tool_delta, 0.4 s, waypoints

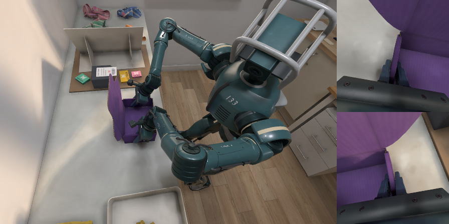R -120 780 602, -51 86 0, -14 -8 99, 13. L -80 783 385, -47 87 -13, -14 8 99, 14. Base. Camera 815, 8 81 58, 99 -10 0

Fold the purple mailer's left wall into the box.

R490497516499500500497 L492501517502501500496 B500500500
